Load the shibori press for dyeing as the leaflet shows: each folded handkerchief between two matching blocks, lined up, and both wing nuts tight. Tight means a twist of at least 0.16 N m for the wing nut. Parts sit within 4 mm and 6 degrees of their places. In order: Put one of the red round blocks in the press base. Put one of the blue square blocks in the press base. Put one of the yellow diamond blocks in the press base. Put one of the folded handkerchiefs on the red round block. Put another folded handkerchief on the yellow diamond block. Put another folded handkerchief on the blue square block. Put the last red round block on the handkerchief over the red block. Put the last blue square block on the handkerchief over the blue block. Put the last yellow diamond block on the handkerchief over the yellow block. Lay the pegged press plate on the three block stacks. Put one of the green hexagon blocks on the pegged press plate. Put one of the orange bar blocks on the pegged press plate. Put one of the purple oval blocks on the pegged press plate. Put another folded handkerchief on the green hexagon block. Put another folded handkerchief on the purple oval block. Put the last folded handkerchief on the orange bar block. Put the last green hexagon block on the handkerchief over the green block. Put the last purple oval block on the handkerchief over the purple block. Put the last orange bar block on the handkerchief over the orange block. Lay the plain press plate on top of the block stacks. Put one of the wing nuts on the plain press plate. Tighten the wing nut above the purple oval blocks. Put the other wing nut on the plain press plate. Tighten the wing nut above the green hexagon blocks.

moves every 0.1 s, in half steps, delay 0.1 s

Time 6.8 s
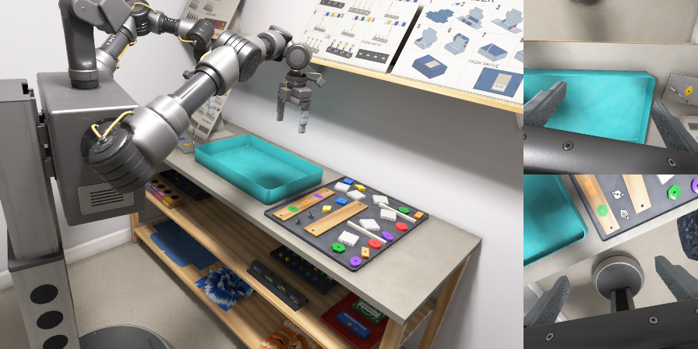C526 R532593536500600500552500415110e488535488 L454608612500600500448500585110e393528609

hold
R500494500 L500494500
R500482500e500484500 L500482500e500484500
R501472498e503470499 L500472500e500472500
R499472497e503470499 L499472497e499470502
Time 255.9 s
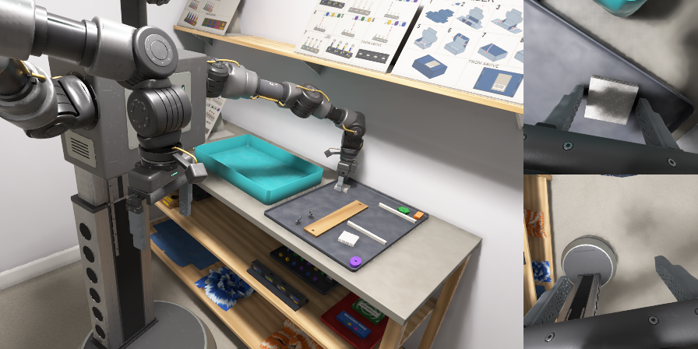C526 R465596390500600500455500411110e412508362 L603679603500600500547500588066e549584586

hold
hold
L500500500500500500493
L500500500500500500504
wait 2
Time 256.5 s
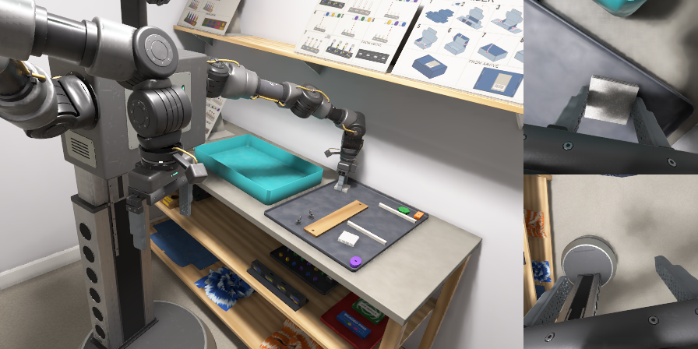C526 R465597390500600500455500411110e412508362 L603679603500600500547500588055e549584586

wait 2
L498478499
L494458498
L475446487
L452442474
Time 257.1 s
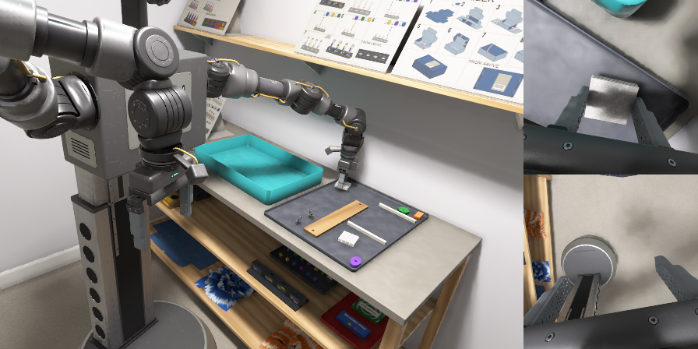C526 R466597390500600500455500411110e412508362 L603675602500600500547500588055e548580591

L431446463500502500500
L417456455500506500500
L412460457499510502500
L417460470497512501500
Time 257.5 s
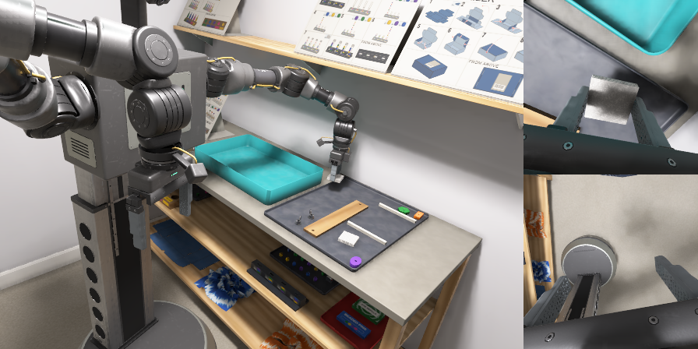C526 R465596390500600500455500411110e412508362 L590664595501600501549499587055e536570610

L420464490497512501500
L418470520499514502500
L412478550498516504500
L401486567498520504500
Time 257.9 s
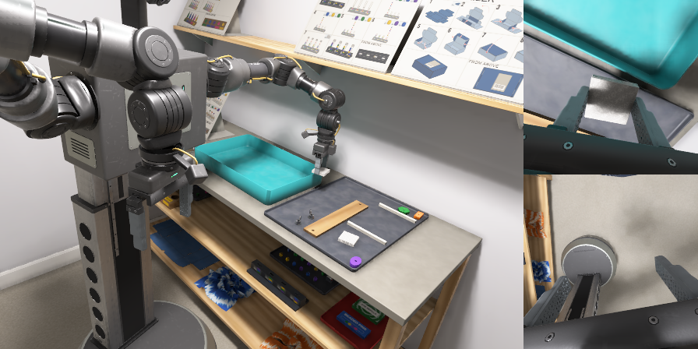C526 R465597390500600500455500411110e412508362 L573656593501600501557499582055e524563621

L390490577499524502500
L389488579500524500500e392454550
L390488577500524500500e389458543
L390488576499526502500e391458533
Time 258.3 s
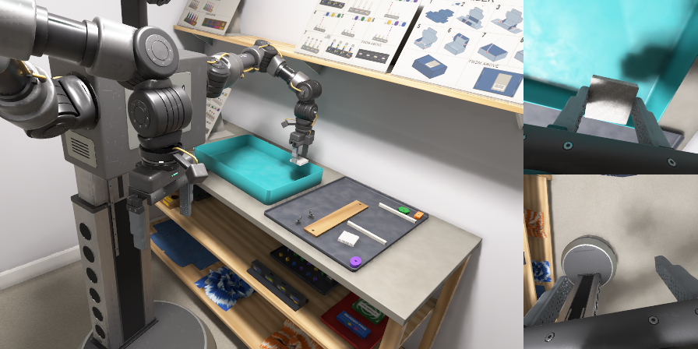C526 R465597390500600500455500411110e412509362 L551653609500600500569499572055e504554633

L391488578499526502500e390454524
L391488580500524500500e387454516
L390488576500524500500e390460508
L390488577500522500500e393464501
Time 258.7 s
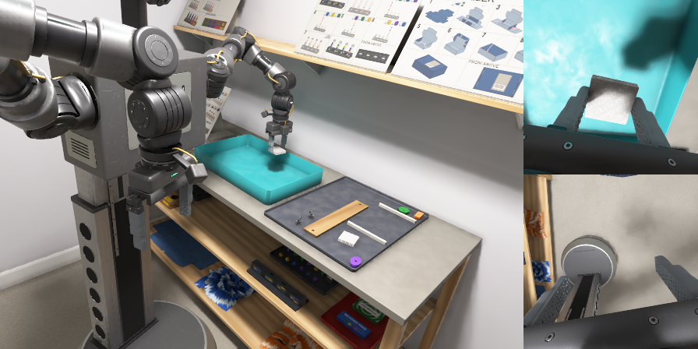C526 R465597390500600500455500411110e412509362 L528651626500600500582500558055e480545639

L390488577500520500500e398468494
L391488578500518500500e407472489
L396490578500516500500e417476487
L401492576500512500500
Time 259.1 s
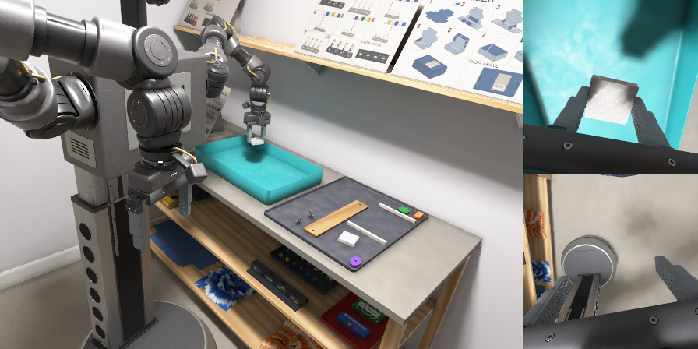C526 R465596390500600500455500411110e412508362 L504648642500600500590500545055e458538638

L416494567e460474486
L441494553502502501500e488474488
L468496534
L489498515
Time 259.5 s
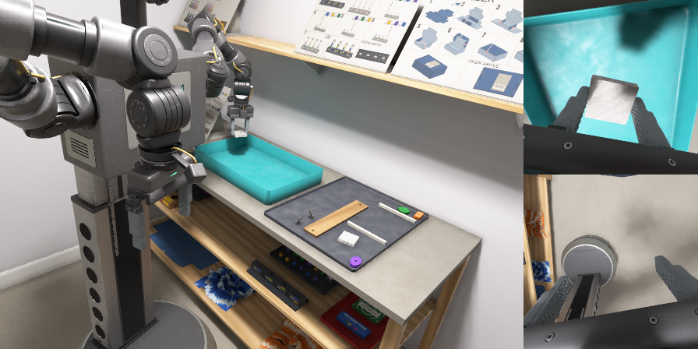C526 R465596390500600500455500411110e412508362 L487647657500600500592500539055e449533635

L498500504
hold
hold
hold
B497500502
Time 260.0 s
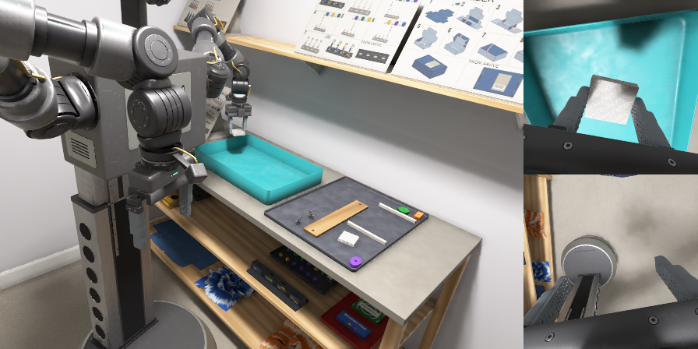C526 R465596390500600500455500411110e412509362 L486647659500600500592500539055e448532635

B486500510
B471500521
L491502507498500499500 B457499527
R487492510 B449499530
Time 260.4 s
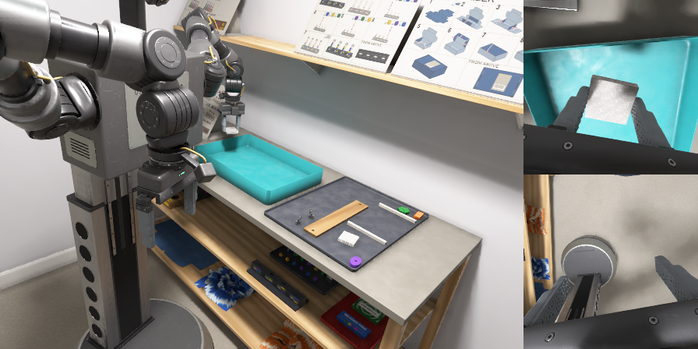C526 R467598394499600500460500408110e414509366 L474646664499600501590500544055e437532640

L490500504 B446499533
R498500499 B450500532
B457500528
B470501520
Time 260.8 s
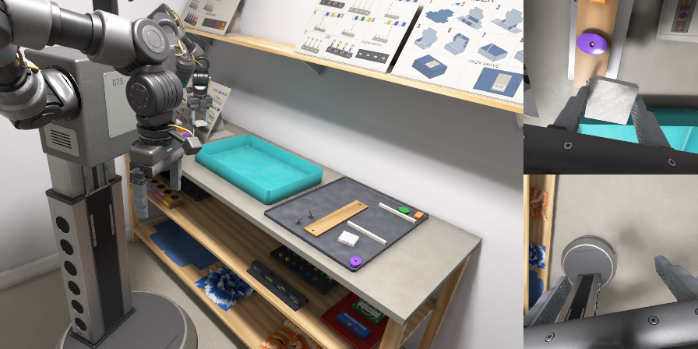C526 R457596414501600500470500405110e410509378 L435647682500600500585500553055e403532652

R503502497 L505500498 B487501508
L510500498
L510498496
hold
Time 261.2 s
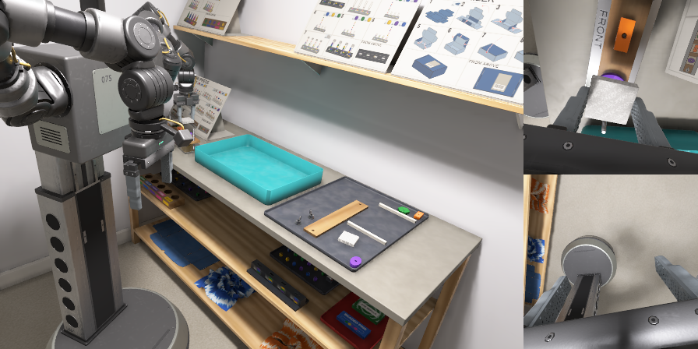C526 R453596419501600500473500404110e407509382 L422647687501600500583500556055e391532656

hold
hold
hold
hold
